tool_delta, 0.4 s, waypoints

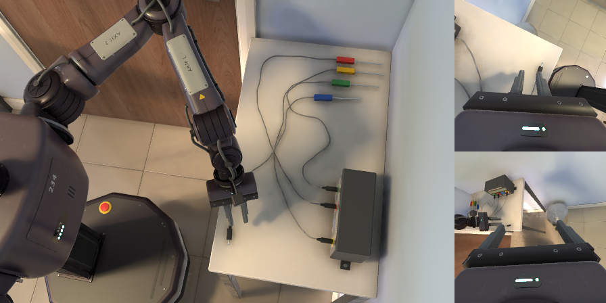R -187 908 -49, 63 73 27, -4 37 -93, 110. L -56 1150 282, 9 87 -49, -98 0 -18, 25. Base. Camera 1220, -7 93 37, 100 7 0

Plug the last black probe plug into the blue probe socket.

R500501500500500500500 L498524511486500524500 B500500500
